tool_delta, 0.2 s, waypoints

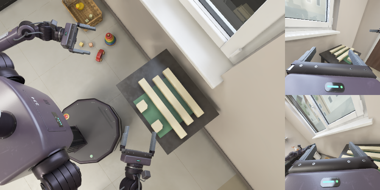R -10 828 -18, 18 7 98, 88 44 -19, 110. L -247 907 400, 98 7 -18, -18 -2 -98, 110. Base. Camera 1193, 0 99 16, 100 0 0

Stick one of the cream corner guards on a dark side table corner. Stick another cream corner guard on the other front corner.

R498503500500500500500 L498504504500500500500 B500499500
